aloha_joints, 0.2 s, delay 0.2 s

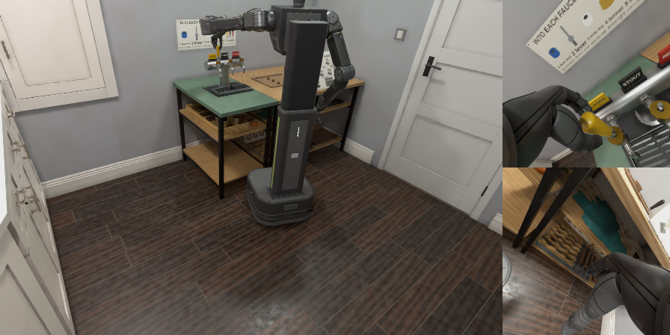R joints -40 13 0 83 1 -11 -2, 163 -299 660, -7 -19 -98, 99 13 -10, 81, tips 13 -10 103, 18 89 104, 3 90 105, -11 90 102, -24 88 86. L joints 70 62 -74 99 46 -74 69, 577 352 1086, 0 0 -100, -89 -46 0, 37, tips 13 -14 105, 20 -64 106, 5 -64 106, -8 -34 56, -18 -33 50. Torso joints 862. Base. Camera -1615 748 1515, 80 -25 -55, -27 -96 5
[1.220, 1.078, -1.298, 1.732, 0.810, -1.290, 1.201, 0.46, 0.013, -0.014, 0.105, 0.020, -0.064, 0.106, 0.005, -0.064, 0.106, -0.008, -0.034, 0.056, -0.018, -0.033, 0.050, -0.696, 0.221, 0.003, 1.457, 0.020, -0.200, -0.030, 1.00, 0.013, -0.010, 0.103, 0.018, 0.089, 0.104, 0.003, 0.090, 0.105, -0.011, 0.090, 0.102, -0.024, 0.088, 0.086, 0.862, 0.000, 0.000, 0.000]

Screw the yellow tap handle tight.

[1.221, 1.073, -1.298, 1.730, 0.808, -1.293, 1.200, 0.29, 0.013, -0.022, 0.105, 0.020, -0.056, 0.106, 0.005, -0.056, 0.106, -0.008, -0.034, 0.056, -0.018, -0.033, 0.050, -0.695, 0.221, 0.003, 1.457, 0.020, -0.200, -0.030, 1.00, 0.013, -0.010, 0.103, 0.018, 0.089, 0.104, 0.003, 0.090, 0.105, -0.011, 0.090, 0.102, -0.024, 0.088, 0.086, 0.862, 0.000, 0.000, 0.000]
